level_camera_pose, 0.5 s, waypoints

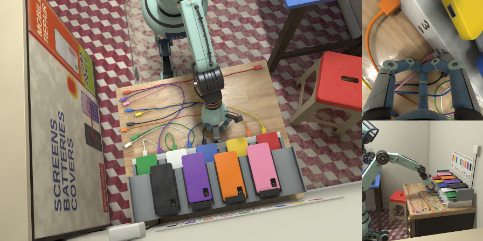R 56 1041 253, 12 90 -42, -87 -11 -47, 1, tips 0 -8 132, 7 4 129, -6 6 132. Base. Camera 1054, -7 96 28, 100 7 0
R514760313512590458413489453001t500500500i500500500m500500500 B500500500

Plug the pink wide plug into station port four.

R514760311506589456413483453000t500505496i497498498m507494494
